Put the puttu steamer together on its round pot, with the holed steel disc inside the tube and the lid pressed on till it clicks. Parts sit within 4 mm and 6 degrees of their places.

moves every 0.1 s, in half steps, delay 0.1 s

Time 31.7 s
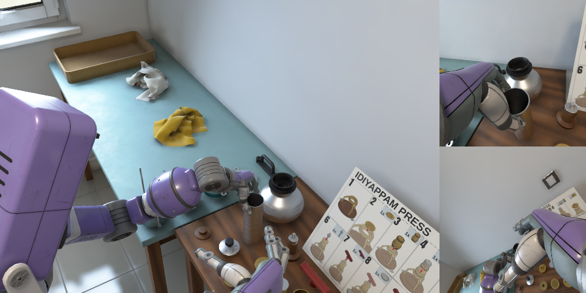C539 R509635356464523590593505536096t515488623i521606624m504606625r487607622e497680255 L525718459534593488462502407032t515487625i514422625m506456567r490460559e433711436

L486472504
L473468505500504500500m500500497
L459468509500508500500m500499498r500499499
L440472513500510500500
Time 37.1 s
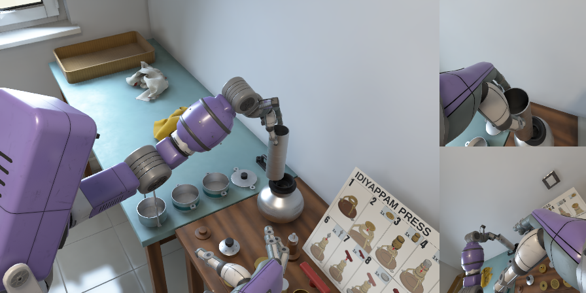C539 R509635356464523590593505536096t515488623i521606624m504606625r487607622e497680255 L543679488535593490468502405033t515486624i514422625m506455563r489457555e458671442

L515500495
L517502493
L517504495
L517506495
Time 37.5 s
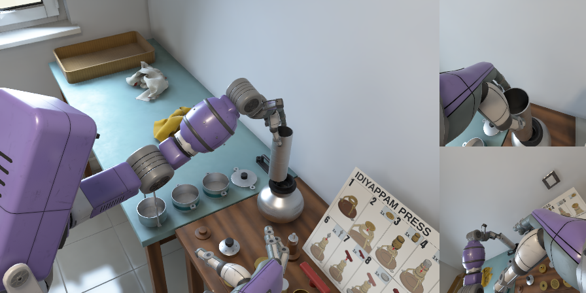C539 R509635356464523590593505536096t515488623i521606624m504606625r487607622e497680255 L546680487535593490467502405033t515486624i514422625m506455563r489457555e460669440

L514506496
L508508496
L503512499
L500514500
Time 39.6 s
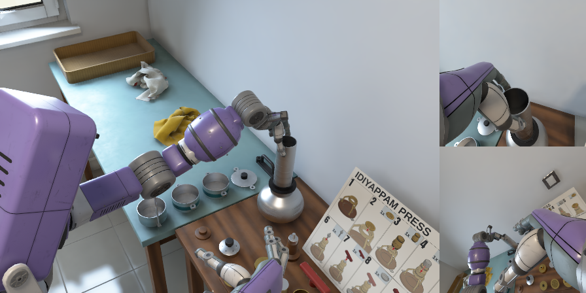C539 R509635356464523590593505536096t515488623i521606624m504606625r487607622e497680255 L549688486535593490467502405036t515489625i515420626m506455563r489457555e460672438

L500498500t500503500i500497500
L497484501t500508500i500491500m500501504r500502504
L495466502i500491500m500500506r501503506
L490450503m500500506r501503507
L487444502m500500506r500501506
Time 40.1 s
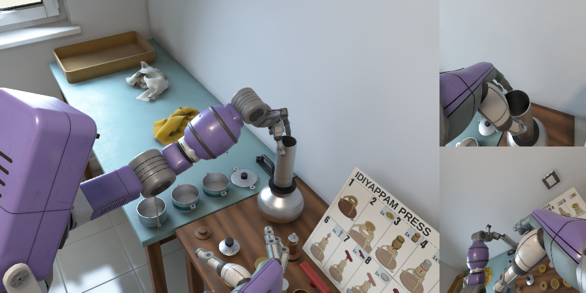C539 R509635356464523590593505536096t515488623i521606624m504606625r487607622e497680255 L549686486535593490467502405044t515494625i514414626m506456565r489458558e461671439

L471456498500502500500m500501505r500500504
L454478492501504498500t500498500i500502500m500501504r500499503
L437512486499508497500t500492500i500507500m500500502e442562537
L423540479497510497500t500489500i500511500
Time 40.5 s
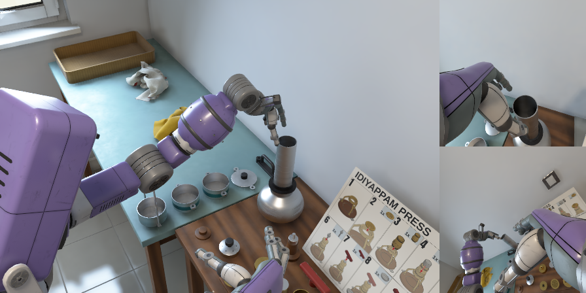C539 R509635356464523590593505536096t515488623i521606624m504606625r487607622e497680255 L543676485535593490466502406049t515497625i515410626m506457573r490460565e458671442

L418564473497510497500t500489500i500511500
L422572470497510497500t500490500i500511500
L427580467496510499500t500492500i500505500
L432582465496510499500t500502500
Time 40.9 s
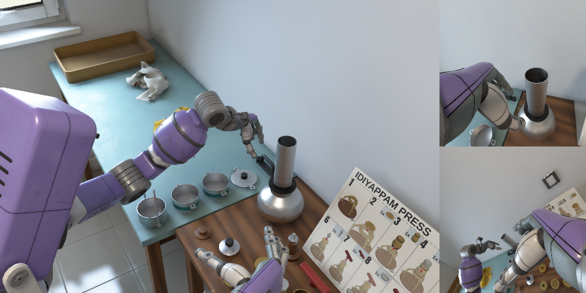C539 R509635356464523590593505536096t515488623i521606624m504606625r487607622e497680255 L526687480537592486460503408030t515485625i515423626m506456574r490460566e440689448

L434588464497510497500t500496499i501508499m500500499r500500499
L439588463499510497500t500499500i500503500m500500501r500501500
L442590460498508499500t500496499i500504499m500500501r500501500
L447590458496508499500t501490498i501509498m500500498r500500498
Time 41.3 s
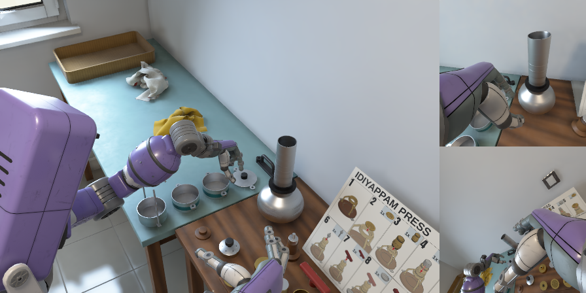C539 R509635356464523590593505536096t515488623i521606624m504606625r487607622e497680255 L512705472538591483454503411022t515481624i515430625m506456574r490460565e420704447

L453590453497508497500t500499500i500499500m499500500r500499500
L461590450499506497500i500496501m500500501
L471582449498504499500m500500501e443534463
L482574449500504500500r500500501
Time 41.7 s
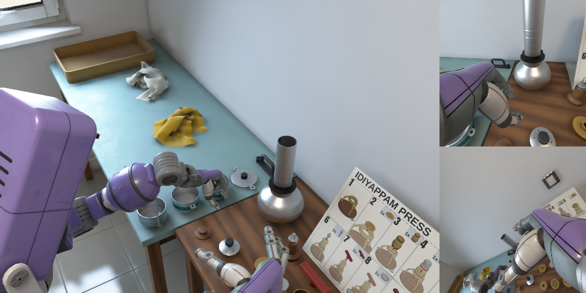C539 R509635356464523590593505536096t515488623i521606624m504606625r487607622e497680255 L502724462539590480449502414019t515477624i515430625m506457574r490459565e403715440

L491552459
L497534471
L501516485
hold
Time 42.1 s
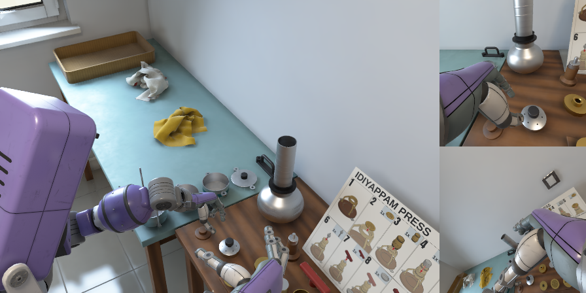C539 R509635356464523590593505536096t515488623i521606624m504606625r487607622e497680255 L500736453539590479448503415022t515479624i515428626m506457574r490459566e397719433

hold
hold
L505506498
L513510494
L520516490498500499500
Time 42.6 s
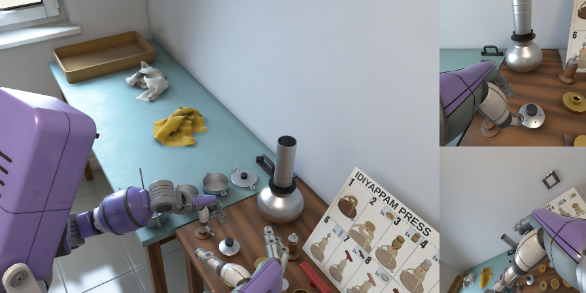C539 R509635356464523590593505536096t515488623i521606624m504606625r487607622e497680255 L500737452539590479448503415022t515479624i515428626m506457574r490459566e397720433

L524522487
L525528483
L524528485499500502500
L517526489
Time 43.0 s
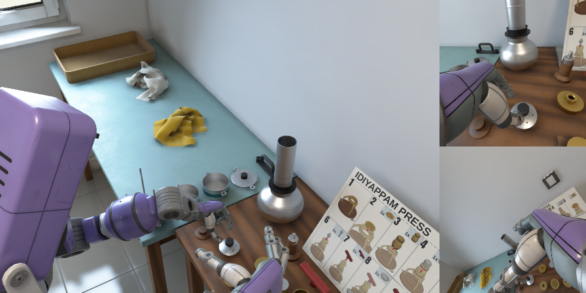C539 R509635356464523590593505536096t515488623i521606624m504606625r487607622e497680255 L505741450539590478448502415022t515479624i515428626m506457574r490459566e401722430

L511524493t500497500i500503500
L505520498t500495500i500505500
L502512501t500495500i500505500
L500506500t500496500i500506500
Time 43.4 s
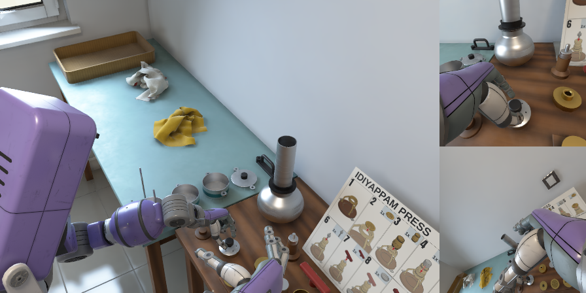C539 R509635356464523590593505536096t515488623i521606624m504606625r487607622e497680255 L508747448538590478448501415018t515477624i515430626m506457574r490459566e404724428

Lt500496500i500506500
Lt500496500i500506500
Lt500496500i500501500
Lt501495499i501507498
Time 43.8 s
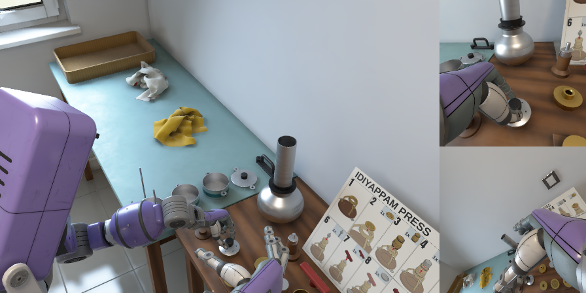C539 R509635356464523590593505536096t515488623i521606624m504606625r487607622e497680255 L508747448538590478448501415011t515472625i515435626m506457574r490459566e403724428

Lt502484495i503518494m500500497r500500497
Lt503474490i505528488
Lt503472489i505529487m500500497r500500497
L500496500t503471489i506529487m500500497r500500497
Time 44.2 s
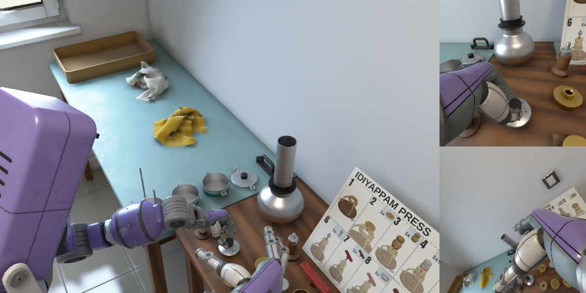C539 R509635356464523590593505536096t515488623i521606624m504606625r487607622e497680255 L508747448538590478448501415009t516471624i515438625m506456571r490459564e403724428

L500486500m500500497
L499470502m500500497r500500497
L501450503m500500497r500500497
L504434506500498500500
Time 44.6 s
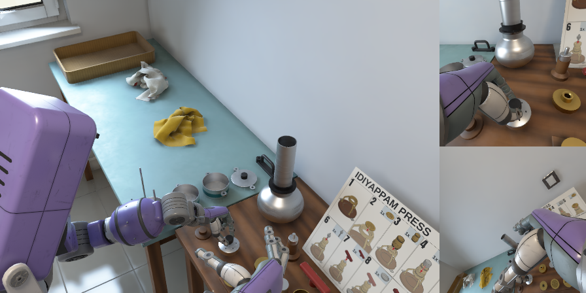C539 R509635356464523590593505536096t515488623i521606624m504606625r487607622e497680255 L508743448538590478448501415009t515471624i515438625m506456568r490459560e404723429

L508418513500496500500m500500497r500499497
L513408522500492500500
L518404528500490500500t502471488m500500497e553466536
L522406533500490500500m500499498r500499499
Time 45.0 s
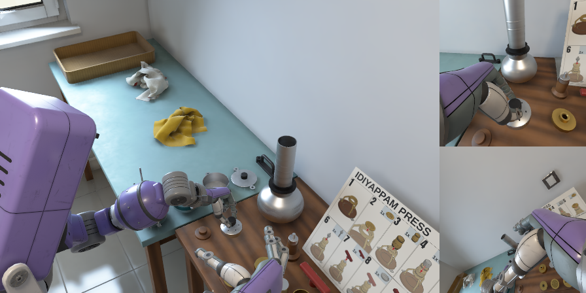C539 R509635356464523590593505536096t515488623i521606624m504606625r487607622e497680255 L510725452539590480451501413009t515471624i515438625m507456565r490458557e411719434

L524406540500488500500
L528410542500486500500
L531414545500484500500
L532416547500482500500
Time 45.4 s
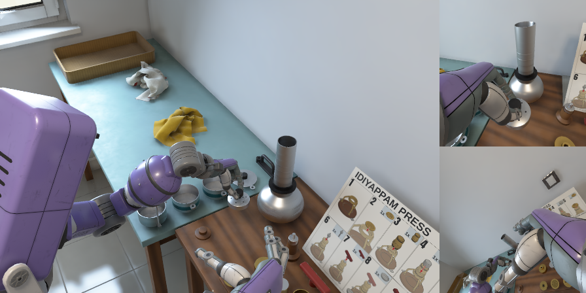C539 R509635356464523590593505536096t515488623i521606624m504606625r487607622e497680255 L516705460541590483460501408009t515470624i515437625m507455563r490458556e424710440

L533420550500482500500
L538416554500482500500
L540422555502480501500
L541424557503480499500
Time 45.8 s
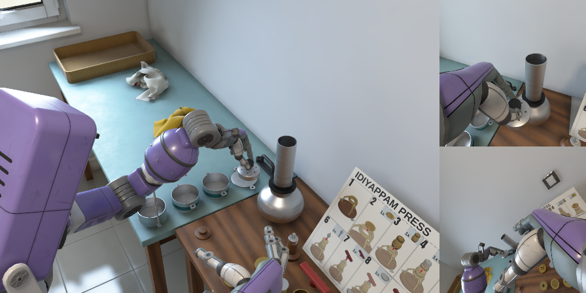C539 R509635356464523590593505536096t515488623i521606624m504606625r487607622e497680255 L523688472542590488473501404009t515470624i515437625m507455563r490458556e439698444

L544428560501480498500
L546434561501478498500
L552438563501476498500
L555450560501478498500
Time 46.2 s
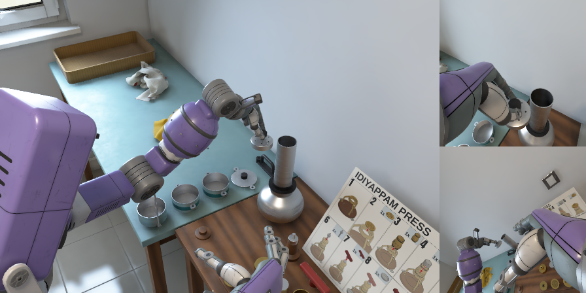C539 R509635356464523590593505536096t515488623i521606624m504606625r487607622e497680255 L533673485544590495488501401009t515470624i515438625m507455563r490458556e452681444

L555468554503480499500
L550488543503484499500
L537506526503490499500
L524516511503494499500
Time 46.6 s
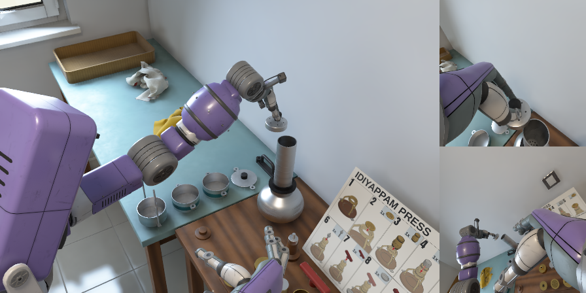C539 R509635356464523590593505536096t515488623i521606624m504606625r487607622e497680255 L543667496544590501501500400009t515470624i515437625m507455563r490458556e462661438

L512516502
hold
L502502501
hold
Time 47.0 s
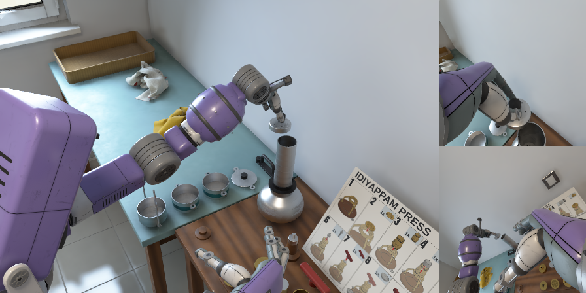C539 R509635356464523590593505536096t515488623i521606624m504606625r487607622e497680255 L545669497544590502503501400009t515470624i515438625m507455563r490458556e464658436

hold
L502500494
L505500487
L507502479
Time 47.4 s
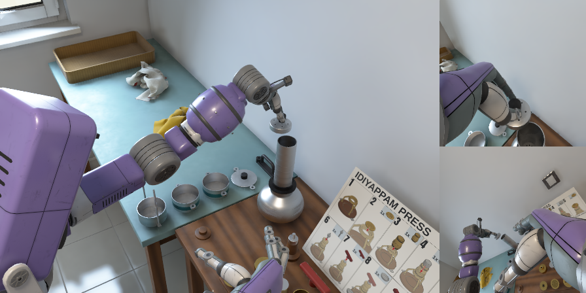C539 R509635356464523590593505536096t515488623i521606624m504606625r487607622e497680255 L546669496544590502503501400009t515470624i515438625m507455563r490458556e464658436

L510502472
L511504468
L512504466
L512506472
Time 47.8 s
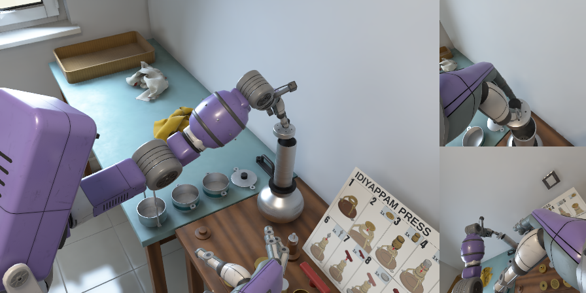C539 R509635356464523590593505536096t515488623i521606624m504606625r487607622e497680255 L548670490544590503503502400009t515470624i515438625m507455563r490458556e466661435

L508508477
L505512487
L502514494
L501514498
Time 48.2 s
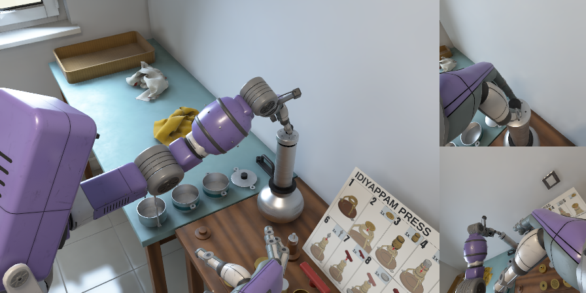C539 R509635356464523590593505536096t515488623i521606624m504606625r487607622e497680255 L550672486544590503503502400009t515470624i515438625m507455563r490458556e466664433

L500516500
L500516500
L500514500
L500512500
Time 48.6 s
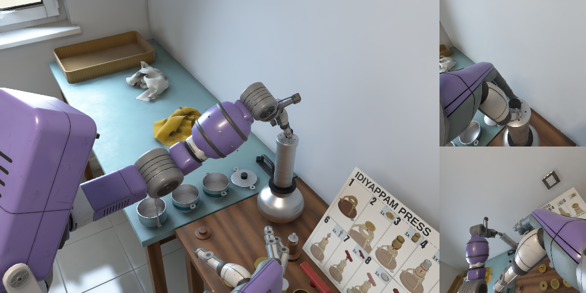C539 R509635356464523590593505536096t515488623i521606624m504606625r487607622e497680255 L550675486544590502503501400009t515470624i515438625m507455563r490458556e466666433

L499508502
L499504502
hold
hold
L500506500t504469487i506531485r500499499
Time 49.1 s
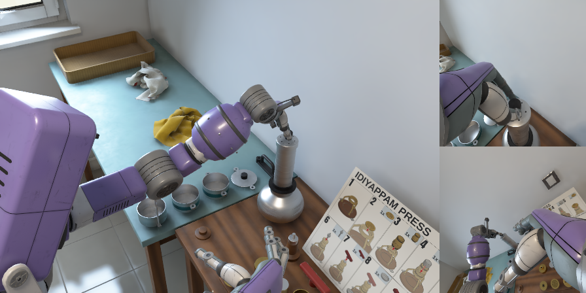C539 R509635356464523590593505536096t515488623i521606624m504606625r487607622e497680255 L550676486545589502503501400009t515470624i515438625m507455563r490458556e466668433

L500508500t504468487i506532485
L499514502t504468486
L500520500
L502524501
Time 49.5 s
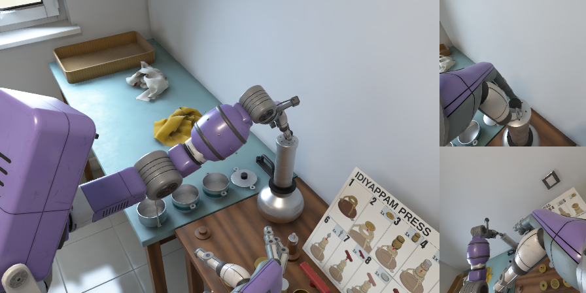C539 R509635356464523590593505536096t515488623i521606624m504606625r487607622e497680255 L549677486545589503503502400009t516470624i516438625m507455563r490457555e466668434

L501530503
L501532503
L504534501
hold
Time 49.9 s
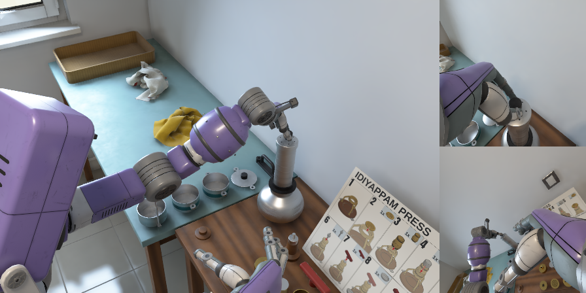C539 R509635356464523590593505536096t515488623i521606624m504606625r487607622e497680255 L549677485546589503502502400009t517470624i517437625m507455563r490457555e465670434

hold
L502522501499500502500
L502514501500500500500
R503500503 L502506501
L502502501t501476491i503526489
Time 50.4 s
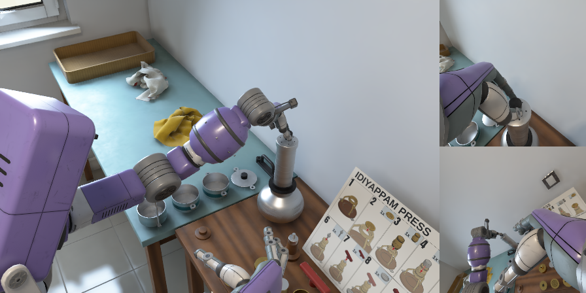C539 R509635356464523590593505536096t515488623i521606624m504606625r487607622e497680255 L549677485547588504502503400009t517470624i516437625m507455563r490457555e465671434

L502500501t501491498i501509498
Lt500501500i499500500
L501500498t501502500i496499499
Lt501502500i498499499
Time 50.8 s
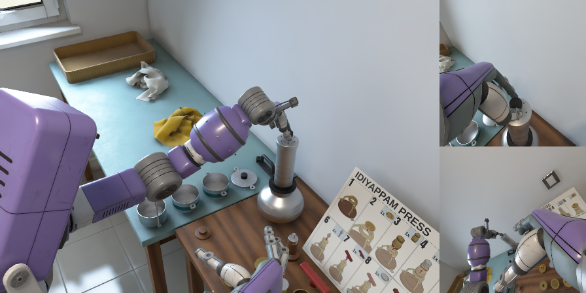C539 R509635356464523590593505536096t515488623i521606624m504606625r487607622e497680255 L549677486546589503503502400010t516471624i518436626m507455563r490457555e465670434

Lt501502500i499499500
L500498500t500504500i499497500
L498490499t500509500i499490500m500501505r500502504e495492507
L494478500t499509500i499489499m500502507r500503506
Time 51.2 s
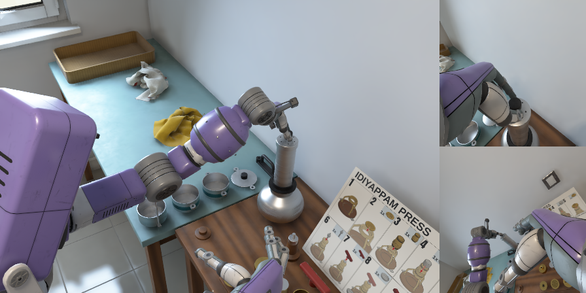C539 R509635356464523590593505536096t515488623i521606624m504606625r487607622e497680255 L549677485546589503502502400014t517474624i517433626m507455563r490457555e465670434

L491470501i499493500m500502507r500502508
L489468500m500500506
L478476501r500500504
L464484504t499500501m500499503r500500503
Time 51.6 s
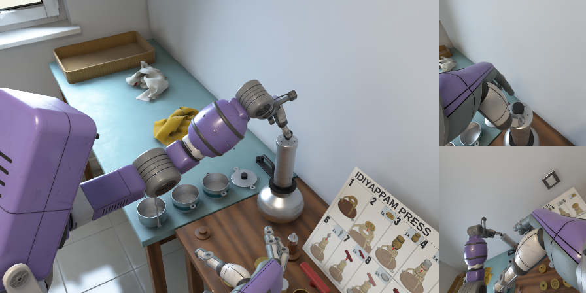C539 R509635356464523590593505536096t515488623i521606624m504606625r487607622e497680255 L548671485546589503503502400027t516482624i515423626m507457571r490459563e464667435

L445492510
L432496512
L433498510
L444500508
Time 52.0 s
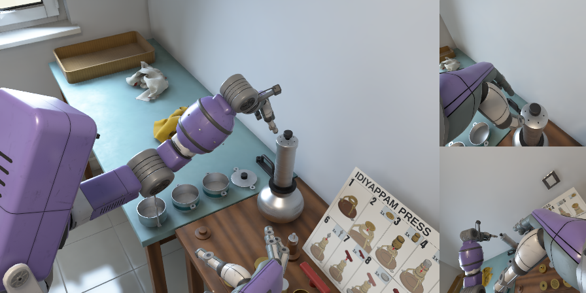C539 R509635356464523590593505536096t515488623i521606624m504606625r487607622e497680255 L537668487546588504503503400027t515482625i515424626m507456574r490459566e458673441

L462500506
L477502505
L490502503
L497500501
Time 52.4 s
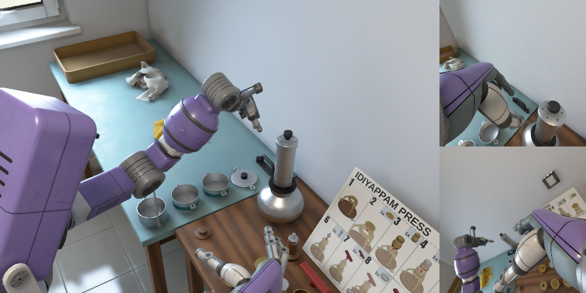C539 R509635356464523590593505536096t515488623i521606624m504606625r487607622e497680255 L528668488546589503503503400027t515482625i515424626m507456574r490459566e453677444

hold
hold
hold
hold
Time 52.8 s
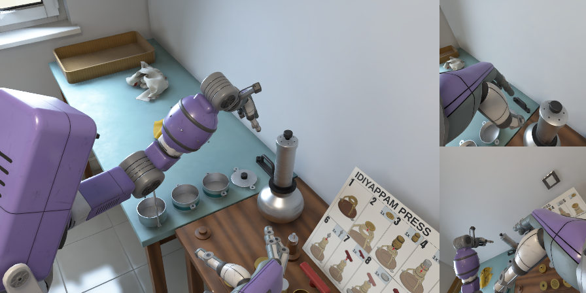C539 R509635356464523590593505536096t515488623i521606624m504606625r487607622e497680255 L528668488546589503502502400027t515482625i515424626m507456574r490459566e452677444

hold
hold
hold
hold
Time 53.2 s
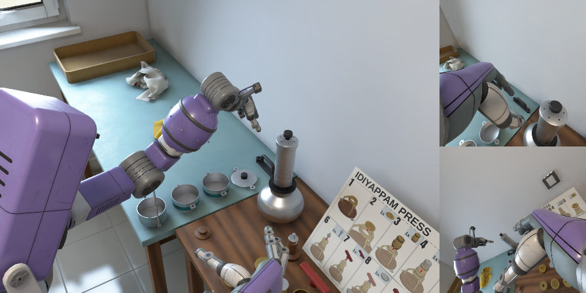C539 R509635356464523590593505536096t515488623i521606624m504606625r487607622e497680255 L528668488546589503503502400027t515482625i515424626m507456574r490459566e452677444

hold
hold
hold
hold
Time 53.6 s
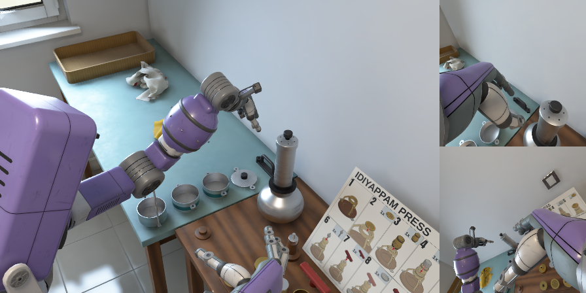C539 R509635356464523590593505536096t515488623i521606624m504606625r487607622e497680255 L528668488546589503503502400027t515482625i515424626m507456574r490459566e452677444

done
